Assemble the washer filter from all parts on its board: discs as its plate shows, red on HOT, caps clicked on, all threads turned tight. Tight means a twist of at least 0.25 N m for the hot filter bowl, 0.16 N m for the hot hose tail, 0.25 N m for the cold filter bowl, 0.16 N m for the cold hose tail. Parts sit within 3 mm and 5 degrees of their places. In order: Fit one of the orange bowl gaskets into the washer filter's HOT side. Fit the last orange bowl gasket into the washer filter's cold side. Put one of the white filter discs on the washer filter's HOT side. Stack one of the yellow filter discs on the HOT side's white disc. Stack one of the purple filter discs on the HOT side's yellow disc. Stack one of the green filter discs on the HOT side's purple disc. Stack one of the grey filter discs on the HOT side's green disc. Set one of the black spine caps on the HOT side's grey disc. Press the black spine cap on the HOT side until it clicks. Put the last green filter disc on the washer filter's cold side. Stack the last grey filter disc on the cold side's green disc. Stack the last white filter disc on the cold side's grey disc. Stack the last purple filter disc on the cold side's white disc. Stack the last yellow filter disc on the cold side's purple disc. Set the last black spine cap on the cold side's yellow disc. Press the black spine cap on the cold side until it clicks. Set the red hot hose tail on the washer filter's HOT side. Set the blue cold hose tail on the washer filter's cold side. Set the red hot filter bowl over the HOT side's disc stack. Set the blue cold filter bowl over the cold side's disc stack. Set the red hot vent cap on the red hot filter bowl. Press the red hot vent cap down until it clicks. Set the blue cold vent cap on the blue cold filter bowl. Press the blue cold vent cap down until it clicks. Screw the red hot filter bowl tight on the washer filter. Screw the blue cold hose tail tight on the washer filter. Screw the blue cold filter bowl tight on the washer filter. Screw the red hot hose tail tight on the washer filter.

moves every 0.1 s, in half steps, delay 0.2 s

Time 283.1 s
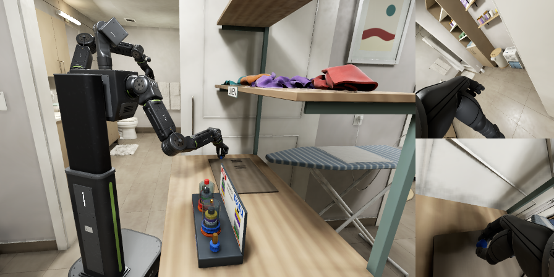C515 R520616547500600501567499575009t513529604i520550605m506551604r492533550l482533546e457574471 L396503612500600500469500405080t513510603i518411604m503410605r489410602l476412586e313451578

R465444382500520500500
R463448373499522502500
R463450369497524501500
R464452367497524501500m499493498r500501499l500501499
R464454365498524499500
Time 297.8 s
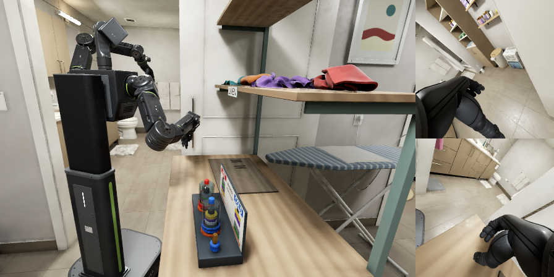C515 R464593535500600499457501590028t512519604i520560605m505560605r492534555l482533550e460554446 L396503611500600500469500405080t513510603i518411604m503410605r489410602l476412586e313451578

R471494579502454501500
R478494562500458500500
R486494542500466500500
R491496525500474500500
R494498511502484501500
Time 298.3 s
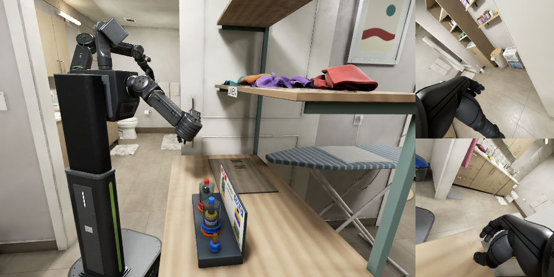C515 R459593552500600499430501572028t512519604i520560605m505560605r492534555l482533550e480549464 L396503612500600500469500405080t513510603i518411604m503410605r489410602l476412586e313451578

hold
hold
R498498499
hold
hold
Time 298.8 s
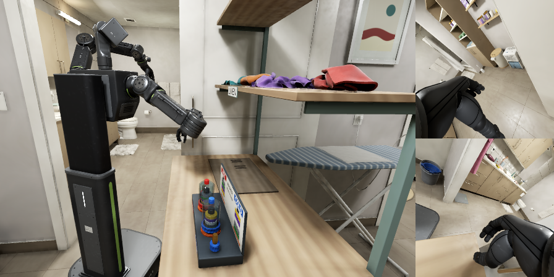C515 R458593554500600500424500565028t512519604i520560605m505560605r492534555l482533550e482549467 L396503611500600500469500405080t513510603i518411604m503410605r489410602l476412586e313451578

B499500498
B494499490
B486498477
B476496462
B468496449
B462495438
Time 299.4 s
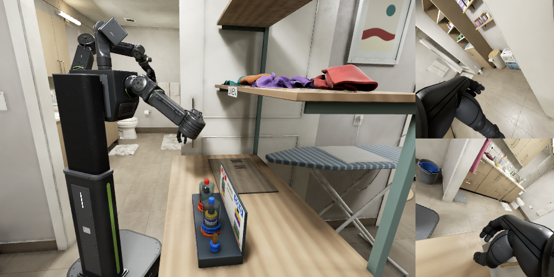C515 R460593544500600500428500570028t512519604i520560605m505560605r492534555l482533550e479549455 L401503606500600499464499407080t513510603i518411604m503410605r489410602l476412586e317451575

B457495430
B453495425
B452495422
B452495422
B454495425
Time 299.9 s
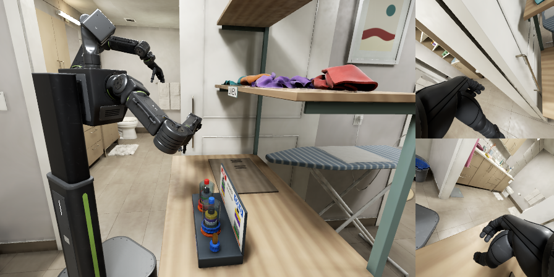C515 R463593497500600500448500585028t512519604i520560605m505560605r492534555l482533550e459549407 L422503570499600500442500419080t513510603i518411604m503410605r489410602l476412586e332451564

B457495431
B462496439
B468496449
B476497461
B485498475
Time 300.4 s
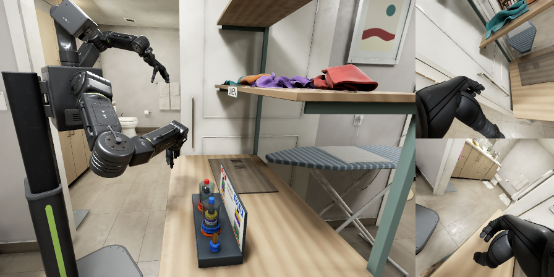C515 R455593453500600500469500595028t512519604i520560605m505560605r492534555l482533550e430549367 L432502535500600500424500435080t513510603i518411604m503410605r489410602l476412586e344451550

B494499489
hold
hold
hold
hold
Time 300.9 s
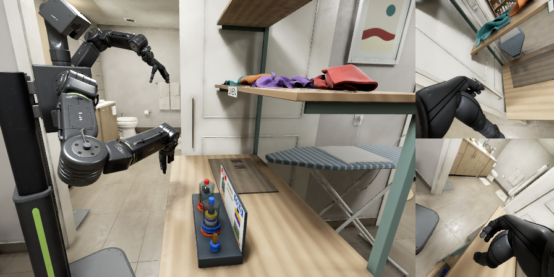C515 R453593446500600500474500596028t512519604i520560605m505560605r492534555l482533550e424549361 L433503529500600500421500438080t513510603i518411604m503410605r489410602l476412586e346451547

hold
hold
hold
hold
hold
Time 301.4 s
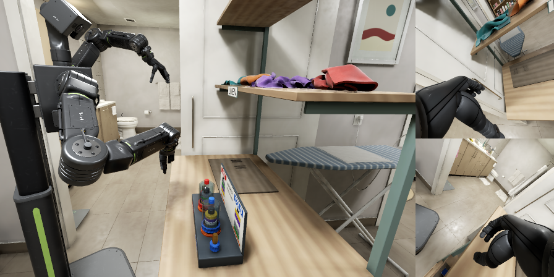C515 R452593445500600500474500596028t512519604i520560605m505560605r492534555l482533550e424549360 L433502528500600500421500438080t513510603i518411604m503410605r489410602l476412586e346451547

hold
hold
B500499499
B500494492
B501483478
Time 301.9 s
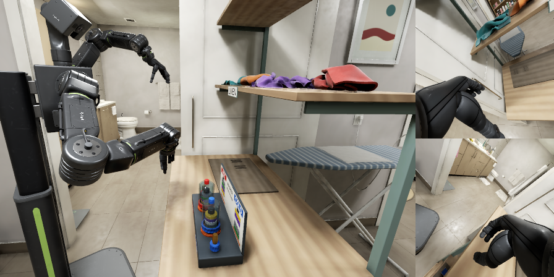C515 R453593445500600500474500596028t512519604i520560605m505560605r492534555l482533550e424549360 L433503528500600500421500438080t513510603i518411604m503410605r489410602l476412586e346451547

B502470462
B502459448
B501451437
B501445430
B501443427
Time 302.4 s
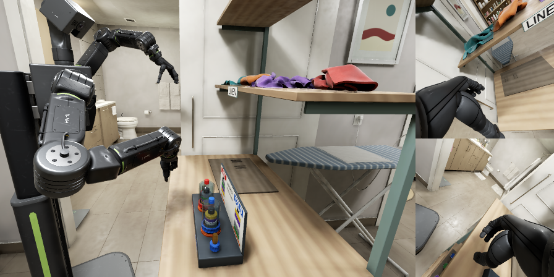C515 R461593418500600500488500599028t512519604i520560605m505560605r492534555l482533550e420549337 L454503503500600500413500450080t513510603i518411604m503410605r489410602l476412586e370451533

B501444428
B501448432
B501455441
B501464454
B501476469
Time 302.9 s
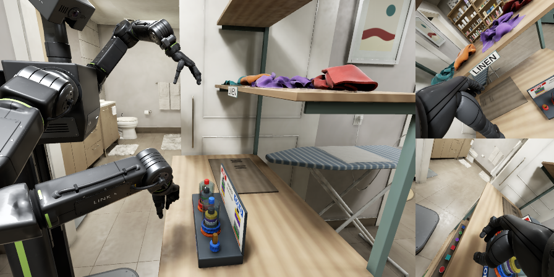C515 R466593367500600500513500599028t512519604i520560605m505560605r492534555l482533550e406549300 L480503450500600501404500473080t513510603i518411604m503410605r489410602l476412586e405451502

B501488485
hold
hold
hold
hold
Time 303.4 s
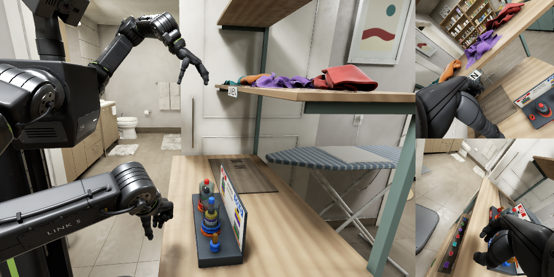C515 R465592356500600500518500598028t512519604i520560605m505560605r492534555l482533550e402549292 L483503440500600500402500479080t513510603i518411604m503410605r489410602l476412586e412451494

hold
hold
hold
hold
hold
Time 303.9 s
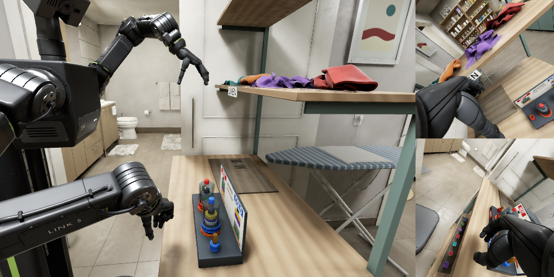C515 R465593355500600500518500598028t512519604i520560605m505560605r492534555l482533550e402549292 L483503438500600500402500479080t513510603i518411604m503410605r489410602l476412586e413451493

hold
hold
hold
hold
Li501500500r500513501l500504502
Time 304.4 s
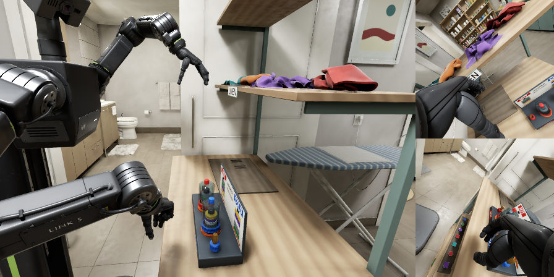C515 R465593356500600500518500598028t512519604i520560605m505560605r492534555l482533550e402549292 L483503439500600500402500479080t513510603i518411604m503410605r489410602l476412586e413451493

Li502500500m501500500r500537494l502524506
Lm502500500r502553471l505549493
Lr502542456l506550470
Ll504530460
Lr501504482l501508473
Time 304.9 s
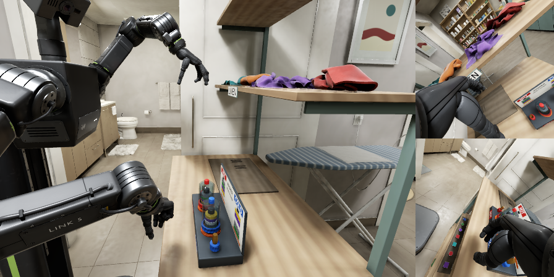C515 R465593356500600500518500598028t512519604i520560605m505560605r492534555l482533550e402549292 L483503439500600500402500479080t513510603i520411604m505410605r491463577l481460581e413451493

Ll500500490
Rt500498500i500501500m500501500 Lt500499500i500504501m500502500r500500496l500499495
R501494503500504500500t500494500i500506500m500506500 L498504499t500495501i500507501m500505500r500499496
R505490504500508500500 L499512496500498500500m500505500
R520488505500516500500 L504532489t500494501m500505500
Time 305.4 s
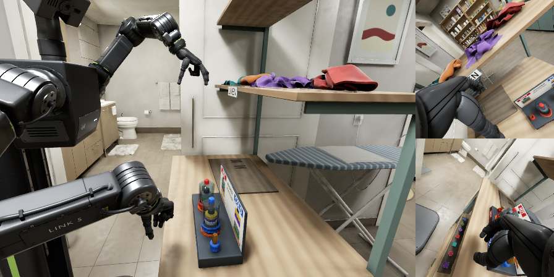C515 R465592356500600500519500598031t512517604i520561605m505561605r492534555l482533550e402549292 L483503439500600500402500479080t513509604i520415605m505412605r492467557l482467551e413451493

R535490508500522500500 L508554484t500495501m500501500
R562498511500532500500 L512582477500498500500t500488502i500505501m500505501r500500498l501500499
R583504516500540500500 L516604472t500499500i500501500m500501500r500501500l501500500e548518466
R602510518501548498500 L517620468498496499500t500494501i500503501m500504500r500500499e556522456
R611512522501550498500 L518628466498494499500t500505499i500498500m500500499r500500501e567536453
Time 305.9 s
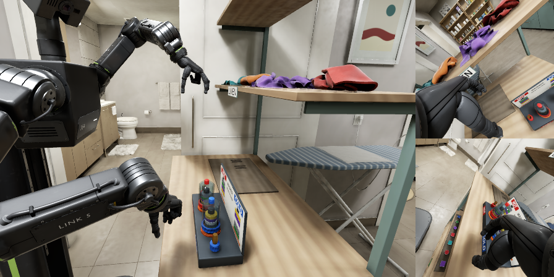C515 R474592357499600500534500594039t512513604i520566605m505566605r492534555l482533550e407551294 L486514435499600501403500477066t513498606i520421606m505419606r492466555l482467549e419453490

R612514524499552497500 L518630466498490499500e584564466
R612518526499552497500 L521632465501486498500i500498499m500499500e593586469
R599522526499548497500 L523630464501482498500
R584526525501544498500 L524632462501478498500
R559526520501536498500 L523630459498474499500
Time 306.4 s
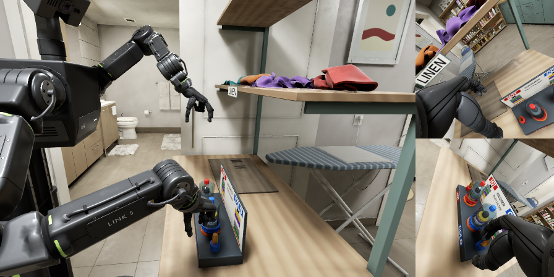C515 R496595361499600500564501577039t512513604i520566605m505566605r492534555l482533550e420560304 L490540428499600501404500470071t513503605i520419605m505418605r492466555l482467550e434465482

R535524514501526498500 L521630458498472499500
R516516508499498497500 L521628457499468497500e560604425
R507508505499464497500 L519626456501464498500e556628437
R501502503498430499500 L516614459501464498500e547640451
R499500502500408500500 L512600464501466498500e535644466
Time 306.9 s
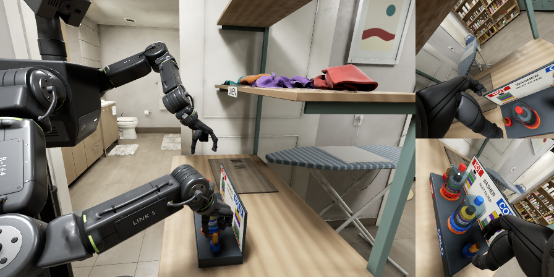C515 R504600364500600500568500573039t512513604i520566605m505566605r492534555l482533550e425564310 L496569418499600500414500450072t513503605i520418605m505418605r492466556l482467550e447484468

R499498502502408501500e560460498 L509578475499474497500
R497496501503422499500e557454494 L503558484499480497500
R497494501503446499500e545458492 L499536491498488499500
R496496499500470500500 L497522497500492500500
R496498499500486500500
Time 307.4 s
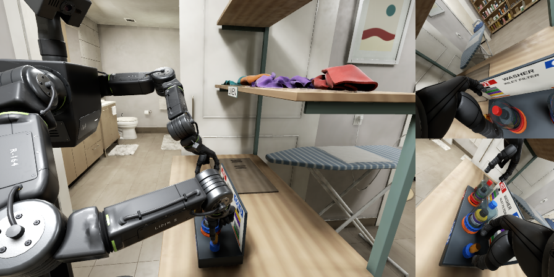C515 R504600364500600500521500598039t512513604i520566605m505566605r492534555l482533550e434557309 L498583413500600500423500437072t513503605i520418605m505418605r492466556l482467550e452504462

hold
R497498501
hold
hold
L497498501
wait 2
R496498501 L495496502
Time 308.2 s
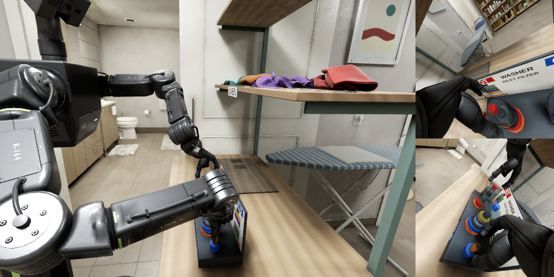C515 R504600364500600500518500598039t512513604i520566605m505566605r492534555l482533550e436555309 L498584413500600500423500436072t513503605i520418605m505418605r492466556l482467550e452506461

hold
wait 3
R497520503t501503500m500499500 L499520502t500497500i500503500m500503500e501522498
R499540504t501507499i500497500m500497499r500500499l500500499e503510510 L499538502t500491501i500505501m500504500r500500499e501542498
R499554504t500501500i500498500m500498500r500500501l500500501e501508509 L499552502t500499500i500502500m500502500r499500500e501556498
R499552504t500499500r500500501e501512515 L499550502t500493501i500505501m500504500r500500499e501554498
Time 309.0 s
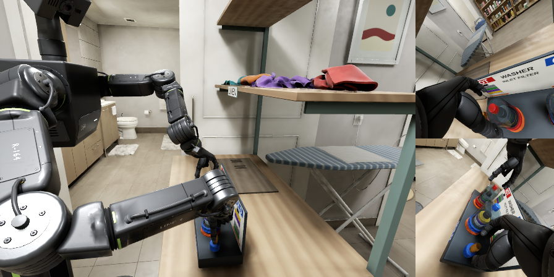C515 R504601364500600500518500598038t512515604i520566605m505565605r492534555l482533550e436556309 L498585413500600500423500436069t513502605i520420605m505420605r492466556l482467550e452508461

R497542503r500500501 L497542501t500502499i500499500m500499500r500500501e498546499
R497532503 L497532501m500499500
L497520501
R497508501
hold
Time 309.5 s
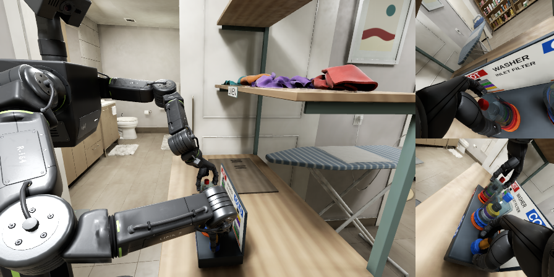C515 R504610365500600500518500598036t512515604i520564605m505564605r492534556l482533551e435558311 L498594413500600500423500436064t513499605i520422606m505421605r492466556l482467550e452516461

hold
hold
Rt500503500i500497500m500497500 Lt500496500i500501500m500503500
R497498501500498500500t500508500i500492500m500492500 Lt500490500i500507500m500508500
Rt500507500m500493500 Lt500487500i500510500m500512500
R497498501500506500500t501507499i500497499m500497499r500500499l501500499 L497498503500506500500t500494500i500510500m500511500
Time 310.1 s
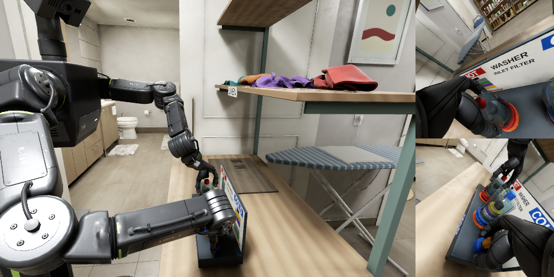C515 R504611364500600500518500598030t513518604i520561605m505561605r492534556l482533551e435558311 L498595413500600500423500436060t513496604i520423606m505424605r492466556l482467550e452516461

R497498501500532500500t501514496i499494498m500494497r500500497l501500498 L497498503500532500500t500499500i500505500m501500500e498514537
R497498501500564500500t502522493i499491497m500490496 L497498503500564500500t500490500i500501500m500503499r500500499e495518564
R497498501498598499500t502521493i499490498l500500498e449510476 L496498501498600499500t501479498i500504500m500507499r500500497l500500498
R497496503500622500500t503520493i499489497m499490497r500500498l500500498 L496498501498624499500t501473496i499509500m500511498e486502601
R496496505501634498500t503518494i498490498m499491497r500500498 L497500503498638499500i499510499m500511498
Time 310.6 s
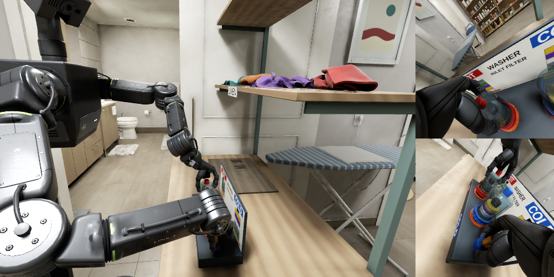C515 R504611364499600499543501590020t512524604i520557605m506557604r492534553l482533548e431558309 L498595413499600500409499459051t513493605i520428606m505429605r492466555l482467549e452518468

R499496504501640496500t504520493i498489497m499489496r500500498l501500498e441570541 L497500501498642499500t501474495i499512499m500513497r500500498l501500498e479498597
R499496504501640496500r500500498 L497500503498642499500r500500498e480492578
R499496502501638496500m500490497r500500498l500500498 L495500502498638499500r500500498l500500498e487486549
R497496501499614497500r500500498 L497498501497614497500r500500498l500500498
R497496501499586497500 L499498502497586497500
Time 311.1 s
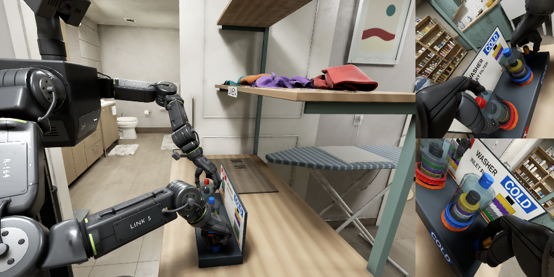C515 R504611365499600501599501511019t511523604i520556605m505556604r492533550l482533545e420570316 L497595414498600502418498558050t512490604i520427605m505428605r492467551l482467546e448516485

R497496501498562499500t505521492r500501498l500501498 L500498500497562497500t502477496m500515498r500500498l500500498e500496500
R502492505499550497500e478556626 L500498500498550499500
R501494503498548499500e459568687 L498498499498546499500
R497496501500546500500e456560713 L497498501498546499500t501475495r500499498l500499499e489558513
R491498501499538504500t505523492i499492497m500492496r500501499l500501499e472532668 L497498501498538499500
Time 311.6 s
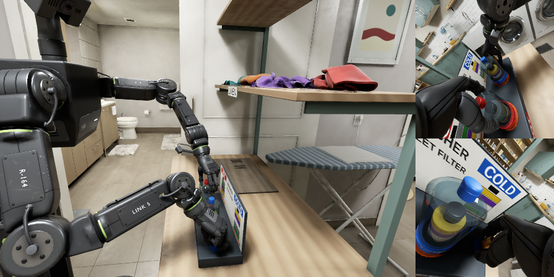C515 R505611365501600501596499472020t511522604i520555605m505555605r492534548l482534543e415582337 L498595413500600501447499585050t513491605i519429606m504429605r492467549l482467544e448515487

R489498501497524503500e489510600
L496498501
Rt504520493i498488497m500490496r499501499
Lt500475495r499499499l500499499
hold
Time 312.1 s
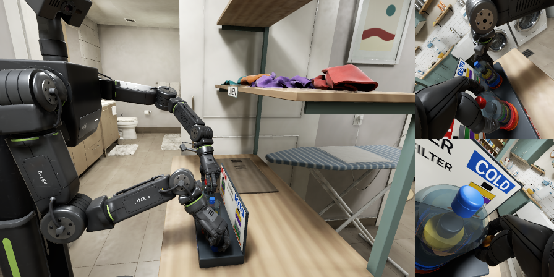C515 R504611364500600500590500456019t514525604i521558605m505557605r492535547l482535543e411586358 L498595414500600500461500592050t513491604i520428606m504429605r492466548l482466543e447521488

hold
hold
hold
Rt501519493i498487496 L494498500
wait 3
R495496502500496500500t501513496i498491498m500492498 L496498501500498500500t500482497i500508499m501510498r500499500
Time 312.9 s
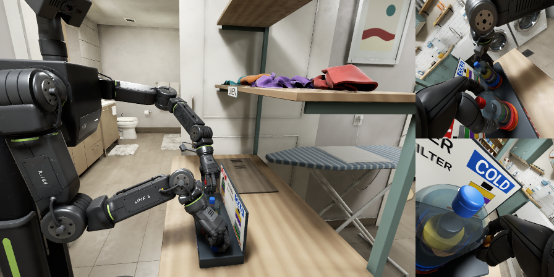C515 R504611364500600500590499456019t513525604i520557605m505557605r491536547l482535542e411586358 L498595414500600500461500592050t512491604i520428606m504429606r491465547l482465542e447521488

R495496502500488500500t500504499i499497499m500498499 L496498501500492500500t500495500i500502500m500503500r500499500
R497496503499466502500t500499500i500501500m500501500 L496498501500468500500t500501500i500499500m500499500r500501500e506474494
R497498501499440502500t500499500i500501500m500501500e505492411 L493498502500442500500t501501500i500499500r500501500e502474501
R497498501499418502500t500498500i500501500m500501500 L494498500500418500500t501501500i500498500m500498500e494506511
R496500501501398503500t500498500i500502500m500502500 L494498500500398500500t501502500i500498500m500498500
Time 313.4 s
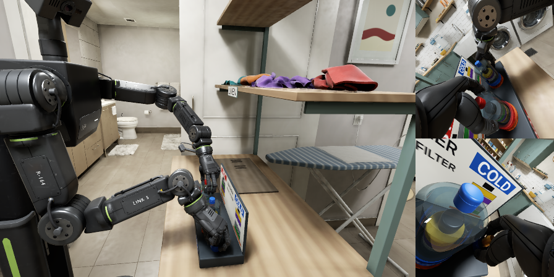C515 R504611364500600499595499469023t514523604i520560605m505559605r491536547l482535542e410586353 L498595414499600501449499586054t511493604i520427605m505426606r491465547l482465542e447518488

R497500503501382503500t500492500i500506500m500506500r500500501l500500501 L500498500499380497500t500508500i499494500m500496500r500500501l500500501
R497500503502372501500t499491500i500508499m500510499r500499503l500499503 L505496504499368496500t500509500i500491500m500494500r500501505l501502502
R497498501502368501500t499492500i500505500m500507500r500499506l501498505 L506496502498364495500t501507500i500491500m500495500r500500504l500501503e507550449
R497496497502368501500i500501500m500502500r500500504l500499503 L502494501499364496500t501503500i500497500m500497500r500500503l501502505e518526424
R497496497502368501500r500500502l501498503 L499496497501364498500i500503500m500501500r500499503e529488398
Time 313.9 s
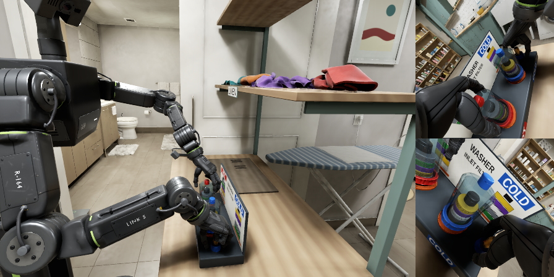C515 R504612365500600499590501545040t513515604i520567605m505568605r491535550l481534545e415578327 L497595414498600500403498526071t512501604i520416606m505419606r491466550l482466544e446528486

R499496497504368501500r500500502l501499503e593426445 L497498497503366499500t500499500i500505500r500500503l500500503e536444371
R498494499504376499500e599420458 L498498499503374499500m500502500l500500502e533412357
R501494498504412499500 L499494502503410497500r500500502e522426389
R499494496r500500502l500500501e545462486 L501492504503448497500
R498496499502480501500 Lr500500501l500500501
